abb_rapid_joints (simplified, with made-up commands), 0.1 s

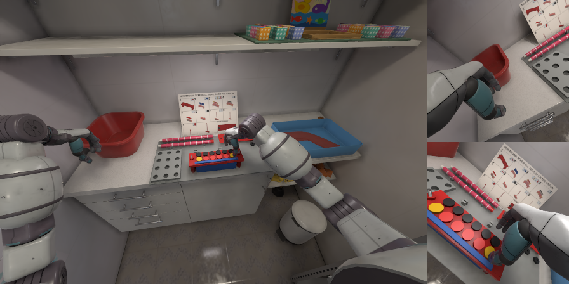R joints 39 37 -31 111 33 -82 27, 669 -189 988, -2 0 -100, 98 20 -2, 70, tips 21 13 153, 30 103 154, 6 103 155. L joints 29 29 15 113 33 -102 -1, 616 459 1092, -1 0 -100, -100 1 1, 43, tips 21 -26 153, 30 -89 155, 6 -90 154. Torso joints 564. Base. Head -8 42. Camera 116 -11 1551, 74 -10 -67, -14 -99 0
T_ROB_R: MoveAbsJ [38.5,36.8,-31.2,111.2,33.3,-82.2,27.3], v10, fine, tool0;
T_ROB_R: g_MoveTo 70.3;
T_ROB_R: Set_thumb [21.3,12.6,153.2];
T_ROB_R: Set_index [30.3,103.4,154.4];
T_ROB_R: Set_middle [5.9,103.2,154.5];
T_ROB_L: MoveAbsJ [28.9,29.3,15.2,113.4,32.6,-102.1,-1.5], v10, fine, tool0;
T_ROB_L: g_MoveTo 42.9;
T_ROB_L: Set_thumb [21.5,-26.1,153.3];
T_ROB_L: Set_index [29.6,-89.2,154.9];
T_ROB_L: Set_middle [6.0,-89.5,154.4];
Set_torso [564.1];
Set_base [0.0,0.0,0.0];
Set_head [-7.9,42.1];

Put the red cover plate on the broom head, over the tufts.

T_ROB_R: g_MoveTo 89.5;
T_ROB_R: Set_thumb [21.3,1.6,153.2];
T_ROB_R: Set_index [30.3,114.3,154.4];
T_ROB_R: Set_middle [5.9,113.2,154.5];
T_ROB_L: Set_thumb [21.6,-26.0,153.3];
T_ROB_L: Set_index [29.6,-89.4,155.0];
T_ROB_L: Set_middle [6.0,-89.5,154.5];
Set_base [-0.1,0.0,0.0];
